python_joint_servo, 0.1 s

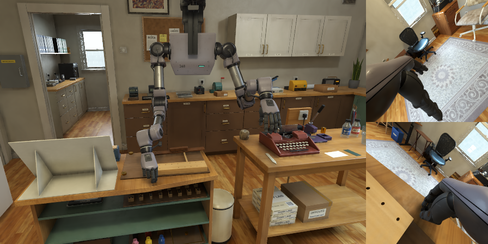R joints 16 -3 63 14 -45 -29, 552 -204 865, 0 0 -100, 93 37 0, 11, tips 15 31 125, 21 57 126, 5 58 126, -11 40 66, -27 38 59. L joints 6 21 119 18 -86 10, 488 350 1125, 0 0 -100, -100 0 0, 96, tips 15 12 123, 26 -105 124, 5 -106 125, -16 -106 122, -40 -102 103. Torso joints 666. Base. Camera 1527 -29 1478, -95 -2 -30, -2 100 -1
right.servo_j([0.282, -0.050, 1.098, 0.252, -0.789, -0.501])
right.gripper.move(0.011)
right.move_thumb(0.015, 0.031, 0.125)
right.move_index(0.021, 0.057, 0.126)
right.move_middle(0.005, 0.058, 0.126)
right.move_ring(-0.011, 0.040, 0.066)
right.move_little(-0.027, 0.038, 0.059)
left.servo_j([0.099, 0.373, 2.073, 0.318, -1.496, 0.178])
left.gripper.move(0.096)
left.move_thumb(0.015, 0.012, 0.123)
left.move_index(0.026, -0.105, 0.124)
left.move_middle(0.005, -0.106, 0.125)
left.move_ring(-0.016, -0.106, 0.122)
left.move_little(-0.040, -0.102, 0.103)
torso.move(0.666)
base.move(0.000, 0.000, 0.000)

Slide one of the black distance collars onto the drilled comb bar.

right.servo_j([0.281, -0.050, 1.094, 0.254, -0.784, -0.503])
right.gripper.move(0.000)
right.move_thumb(0.016, 0.046, 0.120)
right.move_index(0.021, 0.051, 0.123)
right.move_middle(0.005, 0.051, 0.122)
right.move_ring(-0.011, 0.040, 0.063)
right.move_little(-0.027, 0.038, 0.056)
